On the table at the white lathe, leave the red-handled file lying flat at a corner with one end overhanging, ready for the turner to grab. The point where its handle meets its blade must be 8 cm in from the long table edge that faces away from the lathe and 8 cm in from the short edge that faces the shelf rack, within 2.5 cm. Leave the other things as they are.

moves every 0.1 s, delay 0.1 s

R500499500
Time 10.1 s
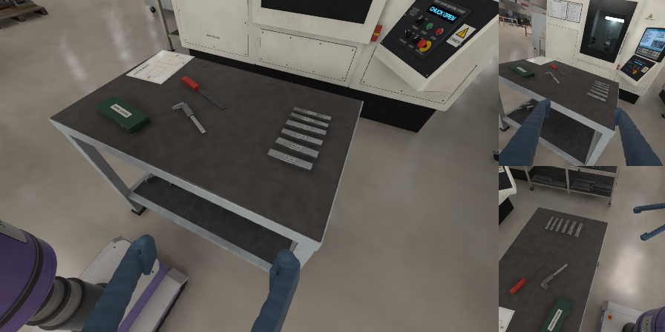C552 R494588275518552584598490486190e426442221

R499499505500499500500
R497500512499498501500
R495502526498496502500
R492503542497493502500
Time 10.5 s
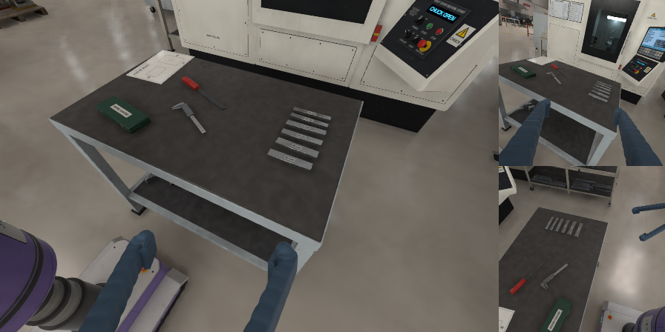C552 R493588279515553583599490488190e427442223

R490504551496492503500
R489504553496492503500
R489503552497492502500
R489504551497492502500
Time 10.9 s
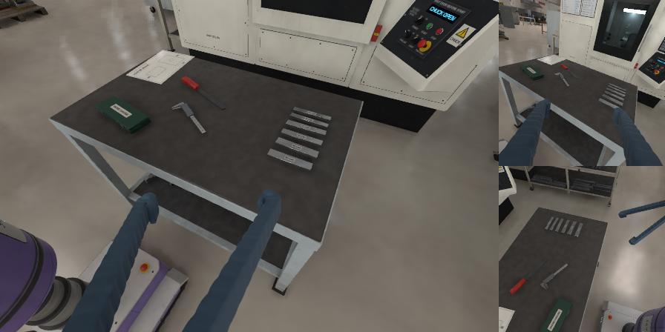C552 R489590301503558581600494500190e431438238

R489503553497492502500
R490503552497492501500
R490503552498493501500
R490503551498493501491
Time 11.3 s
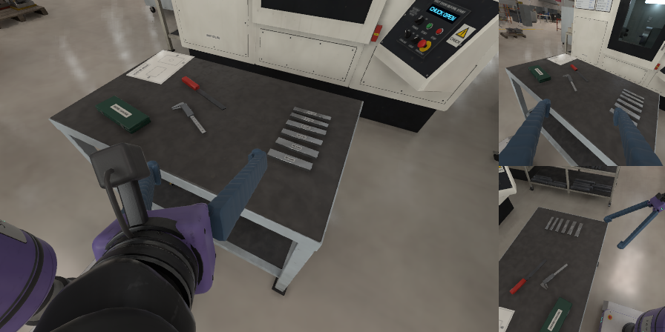C552 R485592321493562578599497512190e435436255

R490503552498493501500
R490504552498494501483
R490504552498494500500
R490503551499494500487
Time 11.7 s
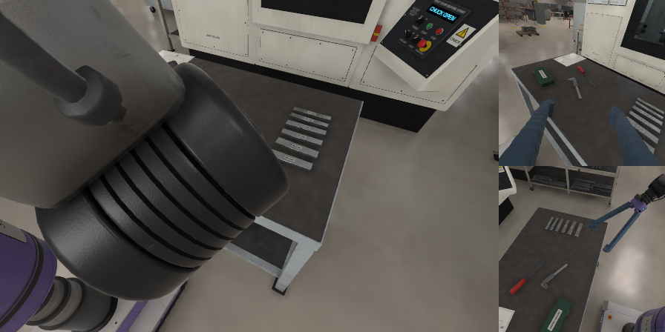C552 R480595347482566573597500524171e437435272

R490503551499495500500
R490504551499495499486
R489504551499495499500
R489504551499495499485
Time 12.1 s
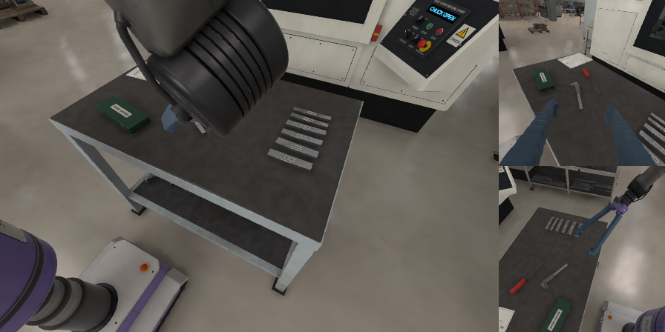C552 R476597367476568569595501532145e438436289

R490505551499495499500
R489504552499495499485
R489505552499496499500
R490505551500496498486
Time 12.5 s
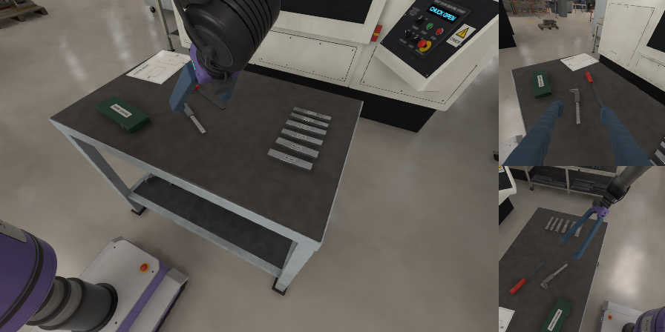C552 R471600393469571564591502541115e438439306

R489505551500496498500
R489506550500496498489
R489507551501496498500
R489507550501496498492
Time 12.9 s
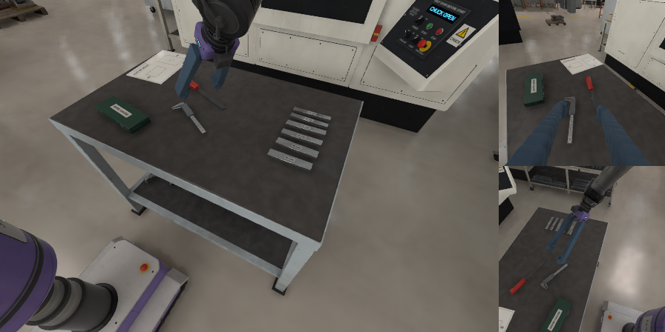C552 R466603416466573559587501549091e436443322

R488508549501496499500
R487509550501496499497
R487510550501496498500
R486511550501495498500
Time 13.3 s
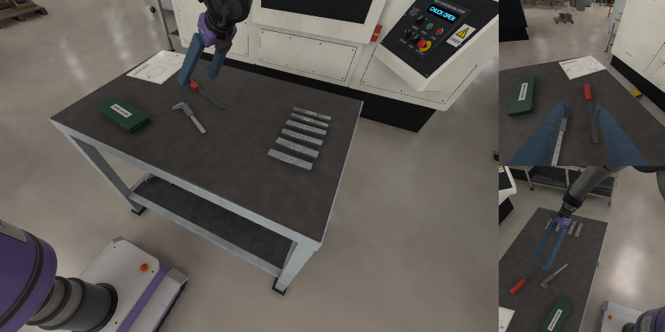C552 R460608438462574555583501555080e435450338

R486513549501495498500
R486516547501495499500
R485517542501495499500
R486518535501495499500
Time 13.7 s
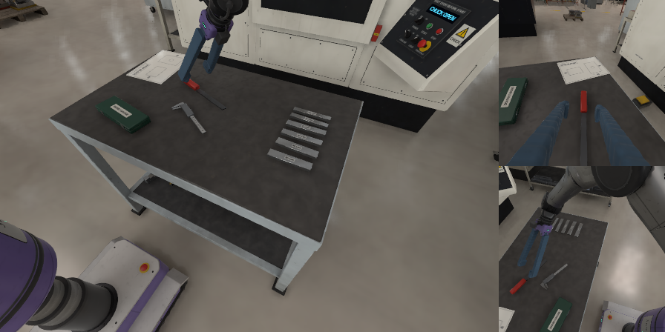C552 R454615459458576550578501563080e433461354

R488515524501496499500
R491511514501497500500
R495505506
hold
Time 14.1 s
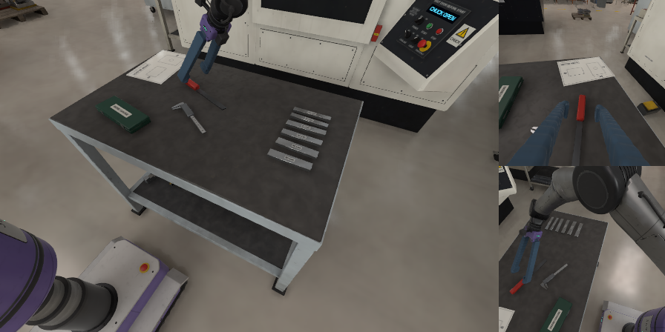C552 R449622469455576547573501568080e433471364

hold
hold
hold
hold
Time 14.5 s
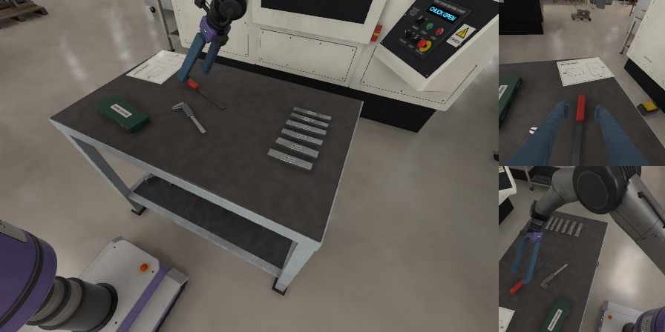C552 R449622469456576548573500568080e433471364

hold
R499496499
hold
hold
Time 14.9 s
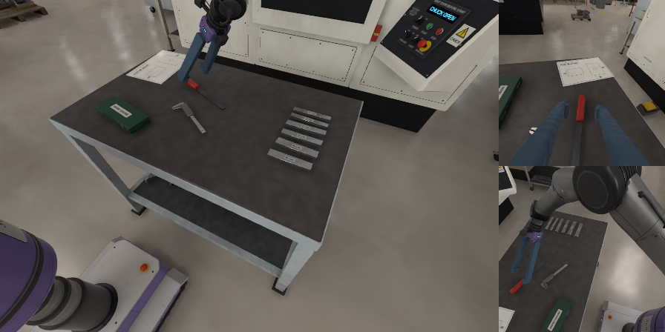C552 R449621469456576548573500568080e433471364

hold
R496505502
R492513506500500500481
R490523510
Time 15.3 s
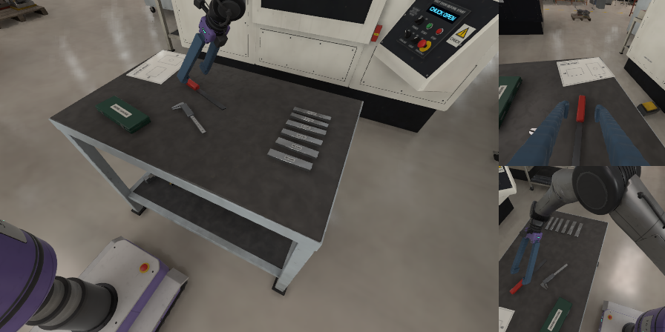C552 R448623470456576548573500568080e433471364

R491528510
R494524506
R497515503
R499507500
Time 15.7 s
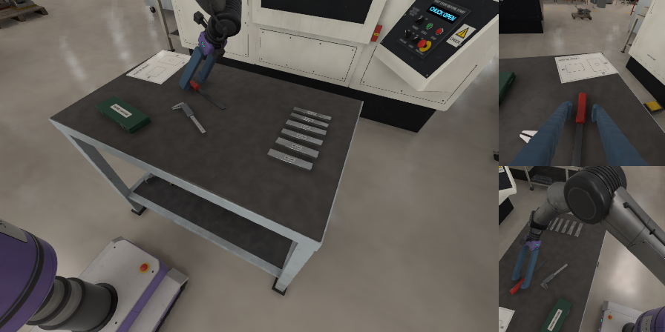C552 R444635474455576547573501568061e433479369

R500503499500500499460
R500501499500500499460
R499499500500500500460
R500499500500500500460
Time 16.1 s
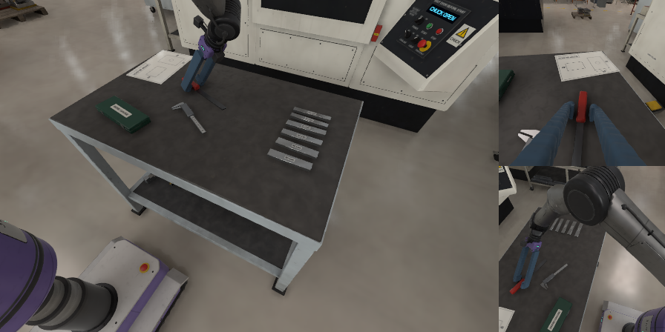C552 R444637473455576547573500568033e434480370

R500500500501500499490
R499499499501500499490
R500499499500500500490
hold
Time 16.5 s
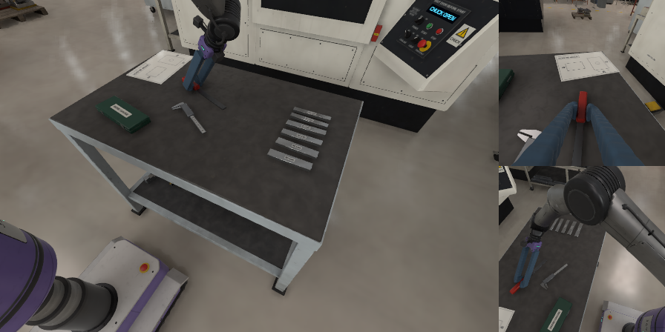C552 R444636474456576548573499568027e434480370

hold
hold
R500490499
R501478498500501500500
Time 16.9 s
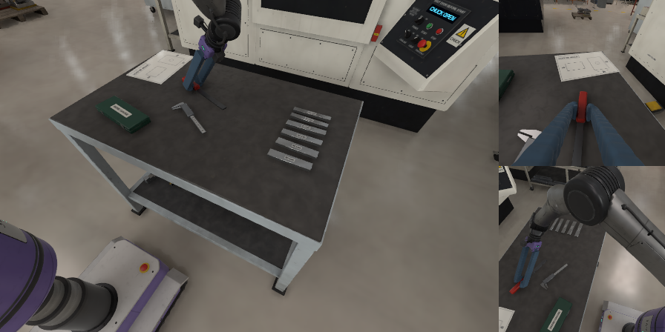C552 R444636474455576548573500568027e434480370

R506463494499505500500
R510455489498508501500
R513462486498509501500
R513477487498507502500
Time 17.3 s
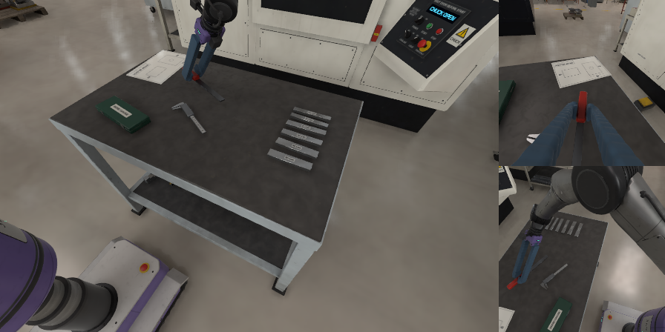C552 R448621471460576551579501561027e431469365

R509490493
hold
hold
hold
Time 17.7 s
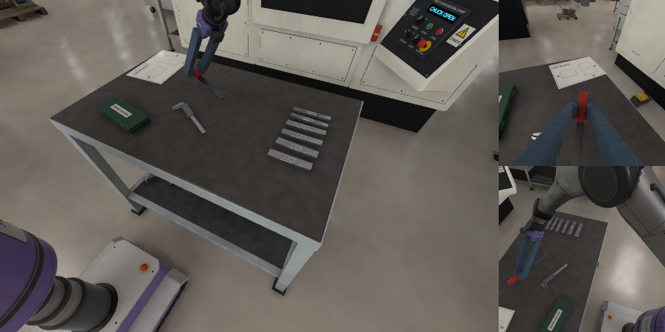C552 R451618468461576551582503558027e431465361

R500497498500501499500
hold
R502497497500501500500
R507496494499504501500
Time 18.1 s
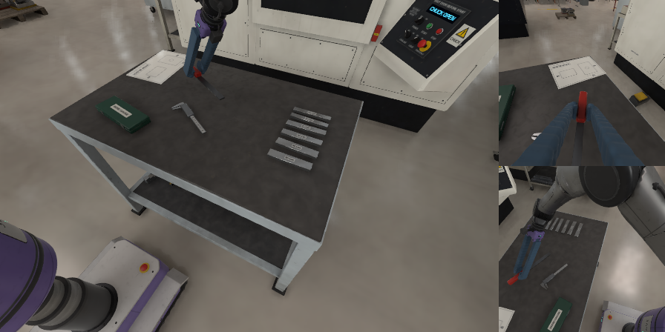C552 R451618468462576552582503557027e430464361

R515494487498509501500
R524492478498514501500
R529491472497517501500
R531491469496518501500
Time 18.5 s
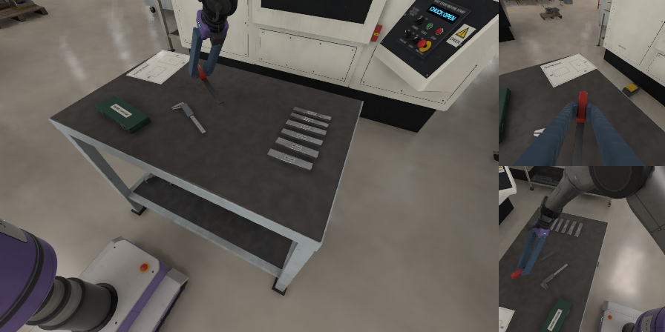C552 R459616462469577556590505543027e431459356

R531492468495518501500
R531492466495518501500
R531492464496518501500
R531493463496518501500
